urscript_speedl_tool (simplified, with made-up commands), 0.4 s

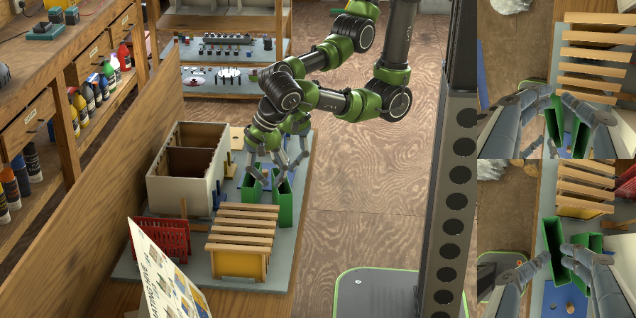R 89 924 1587, -22 91 -34, -97 -23 1, 14, tips 0 -17 146, 12 14 146, -12 14 146. L 45 880 1440, 16 98 -10, -97 17 15, 12, tips 0 15 145, 12 -14 146, -12 -14 146. Base. Camera 1089, -2 49 87, 100 4 0

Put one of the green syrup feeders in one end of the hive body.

right: speedl(in_tool([-0.002, -0.005, 0.007, 0.00, 0.00, 0.00]), a=5)
right: rq_move(229)
right: set_thumb([0.000, 0.000, 0.000])
right: set_index([0.000, 0.000, 0.000])
right: set_middle([0.000, 0.000, 0.000])
left: speedl(in_tool([0.001, 0.001, 0.001, 0.00, 0.00, 0.00]), a=5)
left: rq_move(230)
left: set_thumb([0.000, 0.000, 0.000])
left: set_index([0.000, 0.000, 0.000])
left: set_middle([0.000, 0.000, 0.000])
set_base([-0.001, -0.001, 0.000])
